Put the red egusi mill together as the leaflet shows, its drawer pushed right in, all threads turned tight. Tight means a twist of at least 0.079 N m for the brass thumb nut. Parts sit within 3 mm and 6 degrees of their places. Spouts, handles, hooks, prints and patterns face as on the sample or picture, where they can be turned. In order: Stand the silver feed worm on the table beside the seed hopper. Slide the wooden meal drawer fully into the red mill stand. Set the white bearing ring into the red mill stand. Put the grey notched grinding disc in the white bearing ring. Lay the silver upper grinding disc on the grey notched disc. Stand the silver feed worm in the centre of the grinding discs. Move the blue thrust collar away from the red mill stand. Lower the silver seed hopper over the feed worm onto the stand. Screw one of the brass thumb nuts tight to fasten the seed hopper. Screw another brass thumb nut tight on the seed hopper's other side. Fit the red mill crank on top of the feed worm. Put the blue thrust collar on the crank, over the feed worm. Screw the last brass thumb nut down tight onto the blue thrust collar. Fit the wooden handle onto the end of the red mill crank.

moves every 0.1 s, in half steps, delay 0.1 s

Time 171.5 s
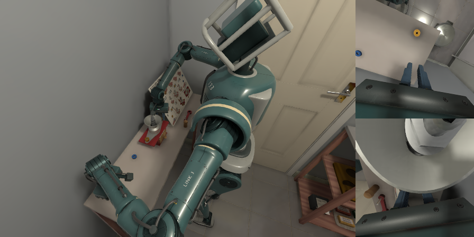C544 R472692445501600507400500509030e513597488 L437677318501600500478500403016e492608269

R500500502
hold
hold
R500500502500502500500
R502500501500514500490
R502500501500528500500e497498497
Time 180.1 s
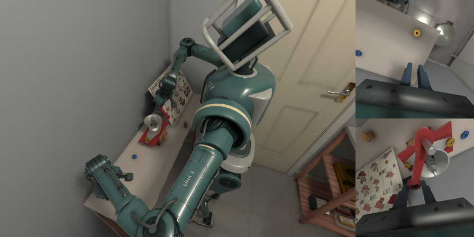C544 R470658433466591526440501420034e514593490 L437677318501600500478500403016e491607269

R459506456500488500500
R475508475498492500500
R489506490
R496504499
hold
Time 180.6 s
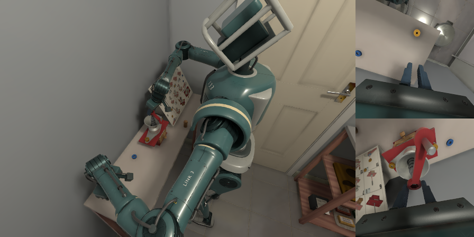C544 R462659425464591522447499415034e508594481 L437677318501600500478500403016e491607269

hold
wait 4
R501508498503500503500
R503516497504502507500
R505520497502502510500
R503522497503502512500
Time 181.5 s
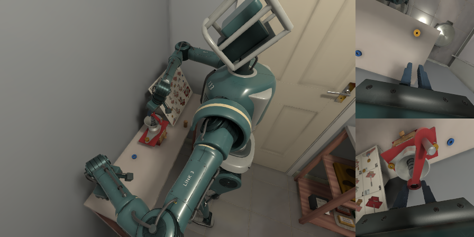C544 R462661425461589524447499415034e507595480 L437677318501600500478500403016e491607269

R503522497505502511500
R505518497504500507500
R504512499501500504500
R500508502
R495504503
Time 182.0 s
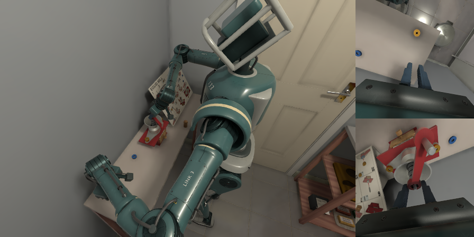C544 R463666424455585526446497416034e507598479 L437677318501600500478500403016e491607269

R493502504
R495504503499500494500
R496504501495500489500
R498504500495500487500
R500506500495500487500
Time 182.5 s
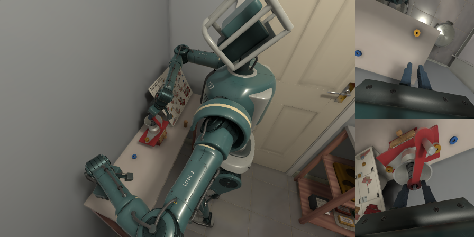C544 R462667425458587525446498416034e507598479 L437677318501600500478500403016e491607269

R502508500
R502508500497500497500e500500500
R502508500e500498500
R502506500
R502504500
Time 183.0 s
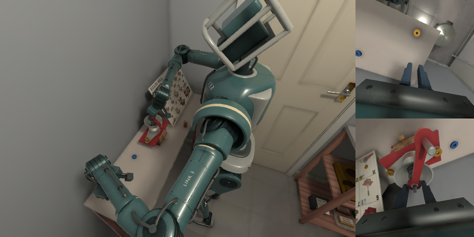C544 R462669425464591522446499416034e507599480 L437677318501600500478500403016e491608269

hold
hold
R500504500500500500513 L499492513
R501502498 L499486531500504502500
R505488497 L497488556501508504500
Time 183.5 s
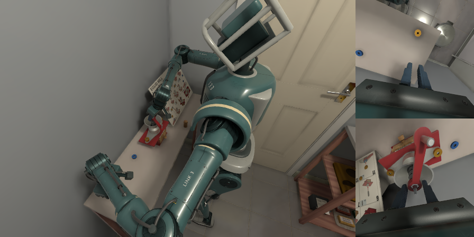C544 R462669424464590522446499416043e507599479 L437676320501600500477501403016e491608269

R511472495 L498496579501510506537
R516458496500502500500 L498508593502514510500
R525452500500504500500 L495516600503516512500
R544464522500512498500 L495524600505518511500
R561478549500520498500 L497530599505520511500
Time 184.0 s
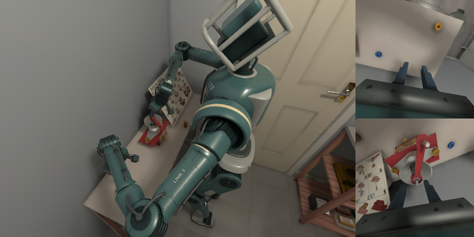C544 R467660424464590523444499417047e508595481 L436677343493600503465500406038e482616278

R567498566500526498500 L499536597505520511500
R569512572498528499500 L496538596507520511500
R567524574498528499500 L496542594507518511500
R566530577499528496500e554508555 L497546591507518511500
R565532575499528496500 L497548583506516509500
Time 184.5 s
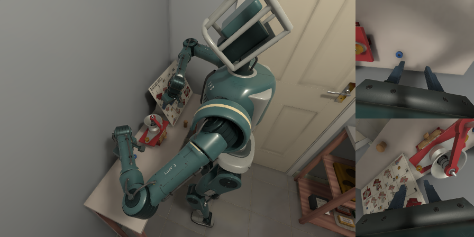C544 R486662443472591529425498434047e519595495 L435688369484598510449500414053e474629294

R563532573498530499500 L499550574506514507500
R561534574498530499500 L501546553503510505500
R559536576500528498500 L500538535
R554534571500526498500 L498522519502502501500
R548532564500524498500 L499512506
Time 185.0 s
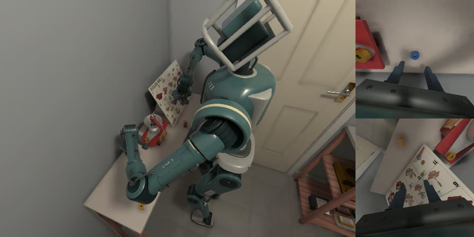C544 R503671463482592534410499456047e539599510 L435700385481597514441500419053e471637307

R536524549500520498500
R524516531500512498500 L500500500
R512508516500506500500
R503502505500502500500
L500500500
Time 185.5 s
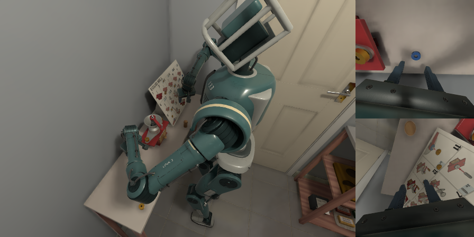C544 R510676473487593535405499469047e553602515 L435700385481597515440501420053e472638307

hold
hold
L502514500
L503530497499500502500
L503540497
L502540500
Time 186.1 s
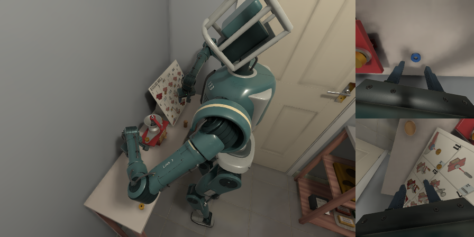C544 R510676473488593535405499469047e553602515 L435704385480597515441500420053e472639308

L500532500
L502522500
L500510500
L500504500
L500500500
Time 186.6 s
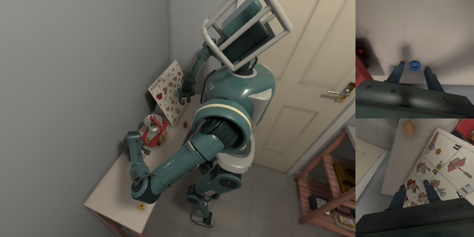C544 R510676473488593535405499469047e553602515 L435711385480597515441500420053e474642309

L500500500500500500472
hold
hold
hold
hold
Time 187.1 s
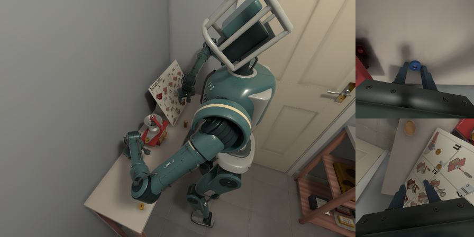C544 R510676473488593535405499469047e553602515 L435711385480597515440500420029e474642309

hold
hold
L500500500500500500496
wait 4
L503484503500500500504
L506466509500502500500e489484498
L512446518500504500500
L519430528500506498500
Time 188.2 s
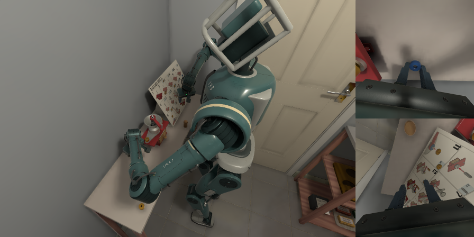C544 R510676473488593535405499469047e553602515 L436706386480597515440500420027e473641309

L523416538500510498500
L529414542500512500500
L532414546500512500500
L535418549500512500500
L535422553500512500500
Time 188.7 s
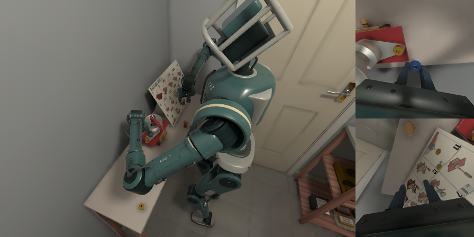C544 R510676473488593535405499469047e552602515 L444683397482597517432500426027e468635313

L538424555500512498500e475474551
L539426560500512498500
L542432562500512500500
L544442563500510500500
L544454563500508500500
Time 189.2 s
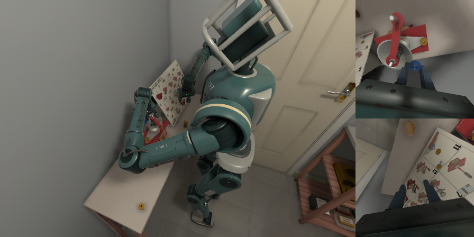C544 R510676473488593535405499469047e552602515 L455664413484597519424500435027e462629329

L535478553502506500500
L525498537
L514506523
L507506511500502500500
L503504503
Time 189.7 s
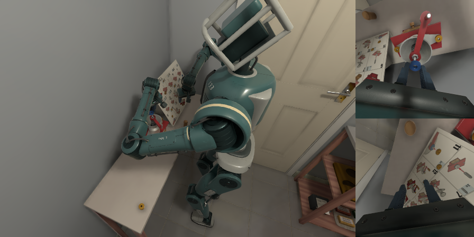C544 R510676473488593535405499469047e552602515 L462660424485597520422501437027e461628342

L500502500500500500500
L500500500
hold
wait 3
L501506498500500502500
L503514497
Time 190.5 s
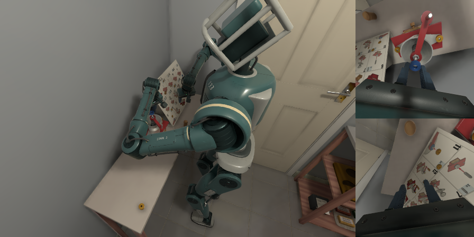C544 R510676473488593535405499469047e552602515 L462660424485597520422500438027e461628343

L503518497
L500520498
L498520500
L500520500
L502518500
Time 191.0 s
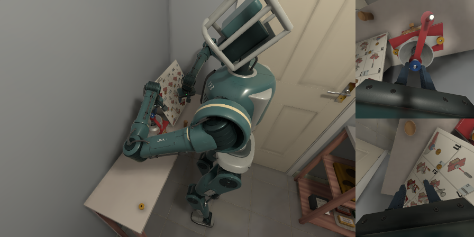C544 R510676473488593535405499469047e552602515 L463665424484597520422500438027e462630341

L500514500
L500508500
L500504500
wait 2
L500504500500500500514
hold
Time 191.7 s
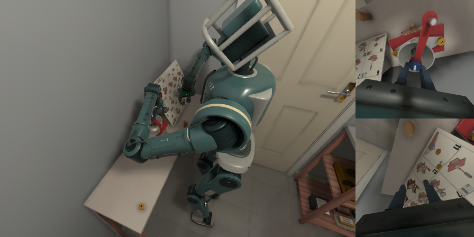C544 R510676473488593535405499469047e552602515 L463667424484597520422500438027e463632341

hold
hold
L501488498
L504468491500502500500
L502460467500506500500
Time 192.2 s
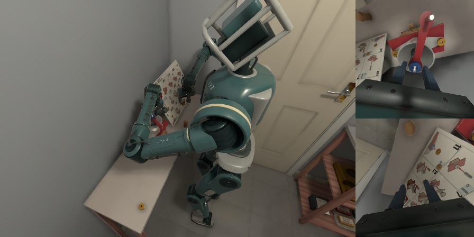C544 R510676473488593535405499469047e552602515 L463666423484597520422500438041e462631340

L500470430498512499500
L498488406495516497500e496488408
L497506396495520497500e505488394
L495520392495524495509
L495528392493526496500
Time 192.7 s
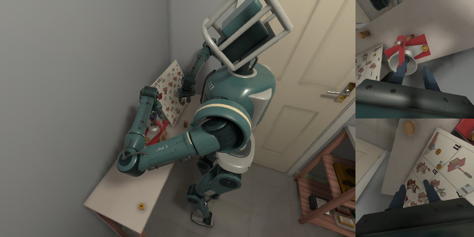C544 R510676473488593535405499469047e553602515 L463661404488597520415500448041e462628322

L495534392491526496500
L495536392491528496500
L496536396491530498500
L495538394491530498500
L496540396491530498500
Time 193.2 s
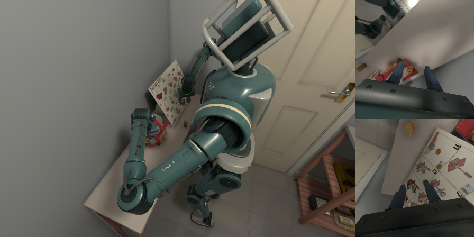C544 R510676473488593535405499469047e553602515 L462670375495599515404500472050e472624293

L494540397491530498500
L494540397491530498500
L493540395490530500500
L494542397490528500500
L495546401492526500500
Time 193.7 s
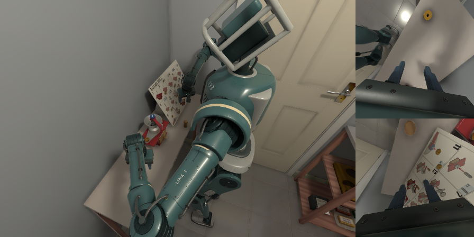C544 R510676473488593535405499469047e553602515 L460681346500600508400500500050e487614273

L493548403494524501500
L492550407494522501500
L494548423494518501500
L497544443496512501500
L498532466498506500500
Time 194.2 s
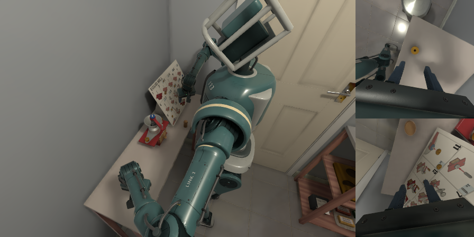C544 R510676473488593535405499469047e553602515 L458694321500600502402500521050e497605266

L500518482
L500508492
hold
hold
hold
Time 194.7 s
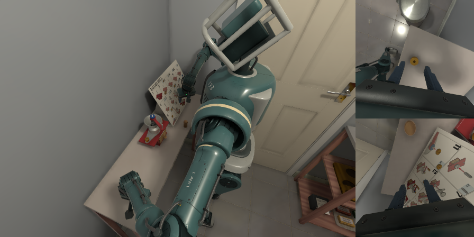C544 R510676473488593535405499469047e552602515 L458699315500600501403500524050e498605265

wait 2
L500514502500502500500
L502528501
L502538501
L500538500
L500532500
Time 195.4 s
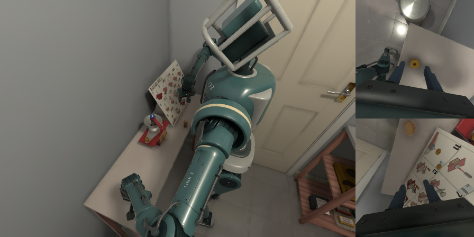C544 R510676473488593535405499469047e552602515 L458706316500600501403500525050e496608266

L502522500
L500510500
hold
hold
L500500500500500500472
hold
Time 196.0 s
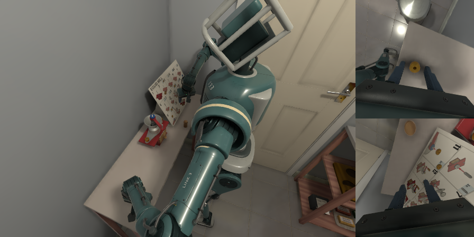C544 R510676473488593535405499469047e552602515 L458709316500600501403500525050e495611267

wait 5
L500500500500500500495
hold
hold
hold
hold
L500486508500504500500
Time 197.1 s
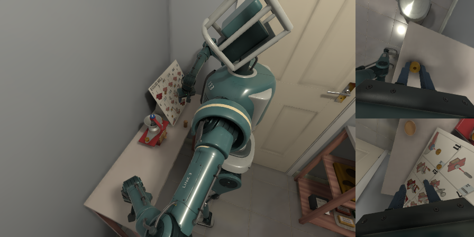C544 R510676473488593535405499469047e552602515 L458709316500600501403500525026e495611267

L501468520500508500500
L502450541498516500500
L504440559498526500500
L502436567500534500500
L504440569500536500500
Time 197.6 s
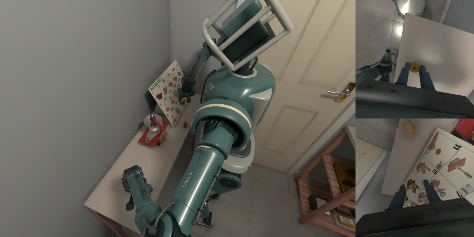C544 R510676473488593535405499469047e552602515 L459700324499600500407500537026e494610268

L504446569500536500500e470514522
L504452567500536500500e465514527
L503454565500536500500
L503458563500536500500
L503460563502538500500
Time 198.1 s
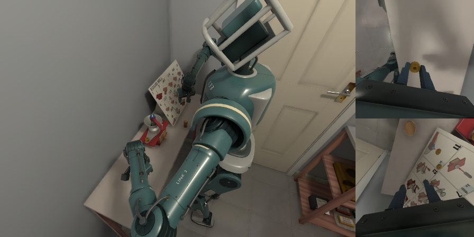C544 R510676473488593535405499469047e552602515 L460684344499600500427500569026e484616276

L502462561500536498500
L504464559500536500500
L502464561500536500500
L504466561500536500500
L502468561500536500500
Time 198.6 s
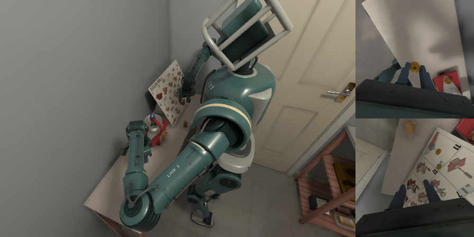C544 R510676473488593535405499469047e552602515 L461675359500600500453500588026e475619286

L502470559500536500500
L502468561500536500500
L503470563500536500500
L505472565500536500500
L504472567500536500500
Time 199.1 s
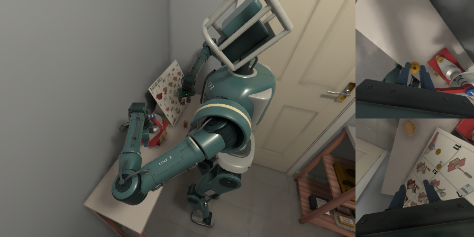C544 R510676473488593535405499469047e552602515 L462665378500600500489500599026e464621306

L502472569500536500500
L505474571502536500500e475478574
L506474575502536500500e474462572
L503474580500536500500e479468577
L504476583500536500500e488478585
